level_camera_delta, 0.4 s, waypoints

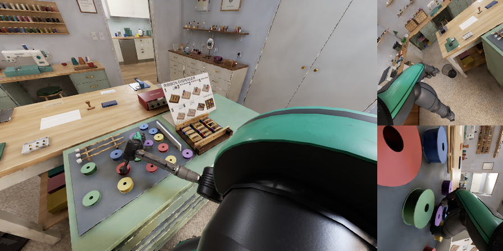R -214 541 483, 42 70 58, -81 1 58, 32, tips 15 14 124, 15 78 126, 6 44 70, -10 40 62, -21 40 56. L -564 107 -185, 0 100 0, 74 0 -67, 96, tips 15 12 123, 21 -106 124, 4 -106 125, -13 -107 122, -28 -104 102. Base. Head -48 37. Camera 562, 3 63 77, 100 -4 0

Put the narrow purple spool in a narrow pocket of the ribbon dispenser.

R500485500500500500485t501512499i501488499m500500495r500501495l500501496 L500500500500500500500 B500500500
